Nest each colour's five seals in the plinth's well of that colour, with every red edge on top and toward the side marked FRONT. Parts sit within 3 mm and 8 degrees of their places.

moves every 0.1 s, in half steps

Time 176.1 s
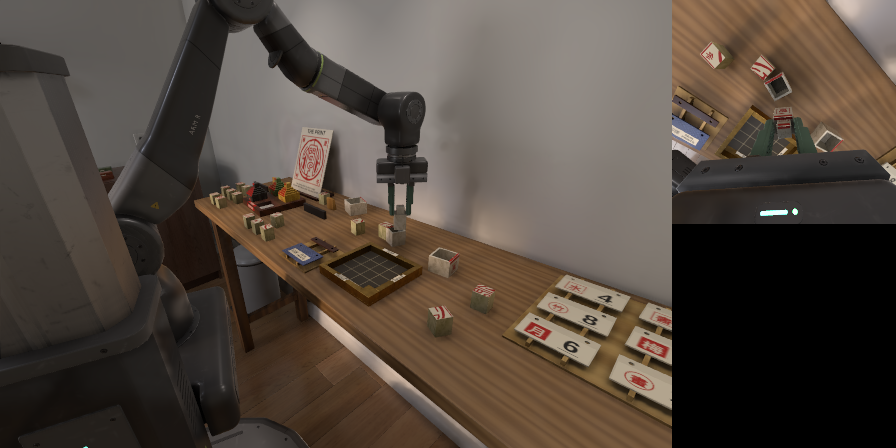C523 R535572431500600500600500496028e463463400

R489498566500446500500
R492498552500458500500
R494498536500472500500
R494498521502482501500
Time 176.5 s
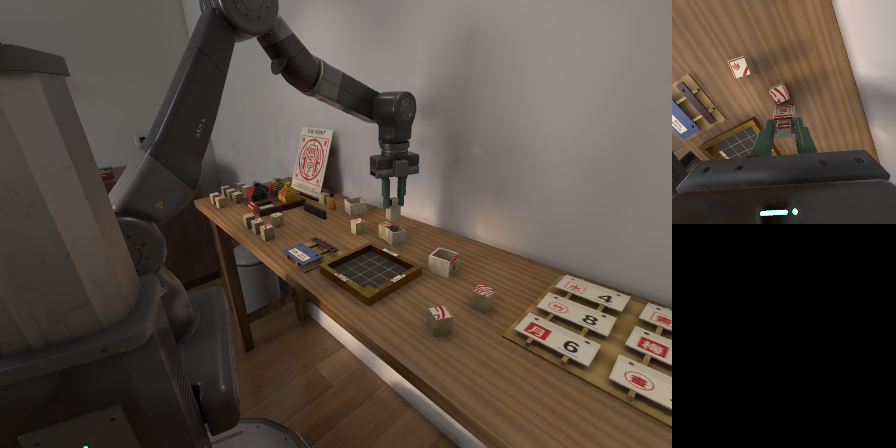C523 R534572443500600499596501528028e463466406

R497498509
R499498502501498498500
hold
R498496499500500500500
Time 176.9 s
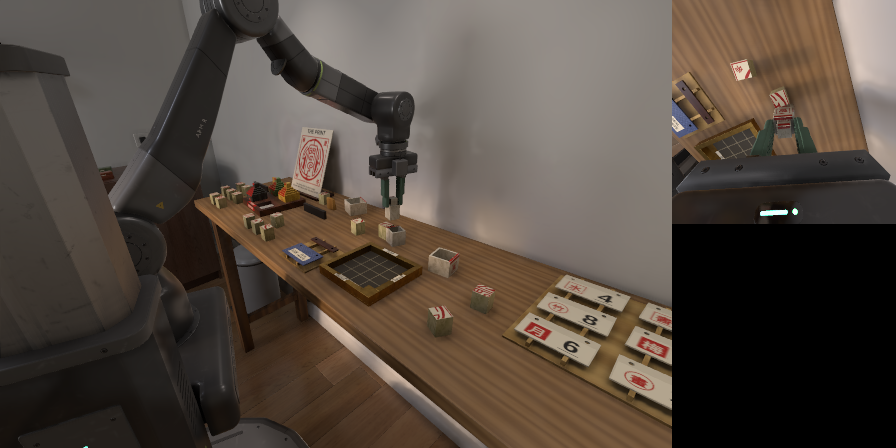C523 R534572445500600500595500532028e463466407

hold
R499498497
hold
hold
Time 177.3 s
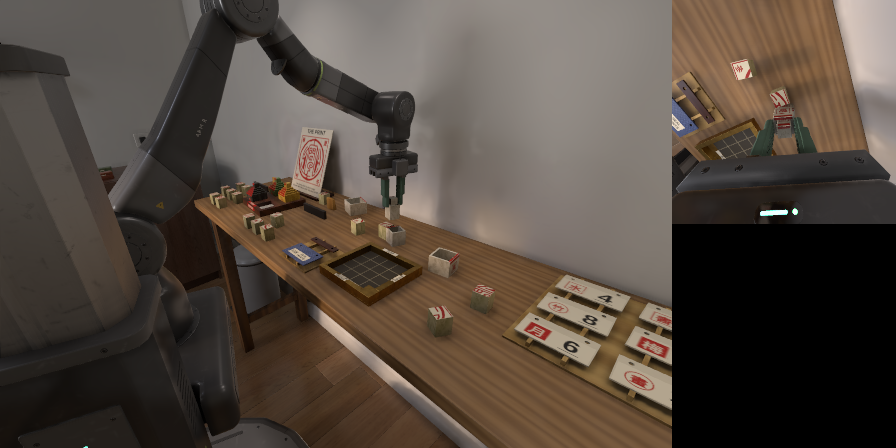C523 R534572444500600500595500532028e463466407

hold
R504512482500504500500
R510526467500508500500
R508528473500506500500
R502522488
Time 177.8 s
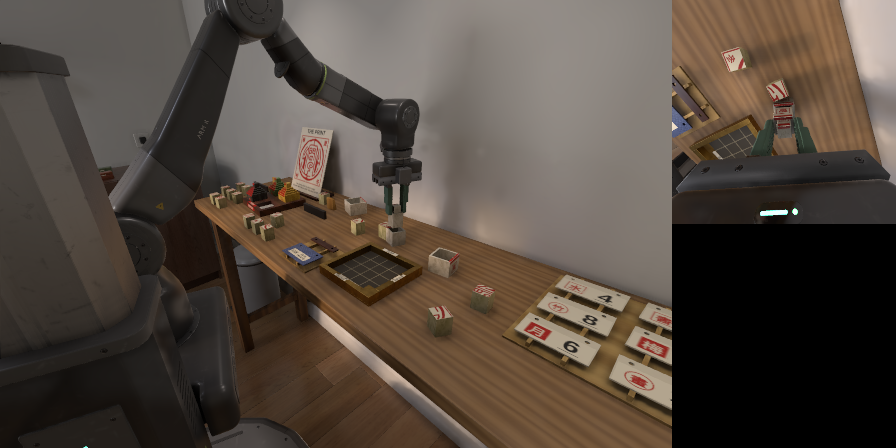C523 R535576440500600500596501529028e465467406

R499520497
R498522499
R498530499
R497540497
